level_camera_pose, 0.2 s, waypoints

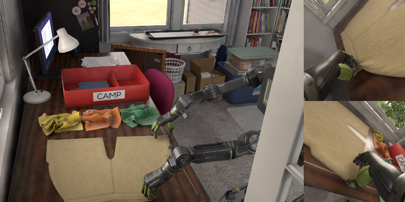R 101 932 1423, -3 100 -1, -99 -3 -15, 60, tips 15 9 125, 21 84 125, 4 84 126, -12 84 122, -28 87 109. L 44 939 997, 0 100 0, 99 0 14, 0, tips 19 -47 120, 25 -60 126, 5 -59 125, -12 -53 122, -28 -55 109. Base. Camera 956, 2 45 89, 100 -5 0
R525733606497600499401497485060t500500500i500500500m500500500r500500500l500500500 L511735499500600500599500514000t500500500i500500500m500500500r500500500l500500500 B500500500

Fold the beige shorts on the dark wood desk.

Ri500500501 L511735500500600500599500514000t500478488i495521491m500510496l500499500
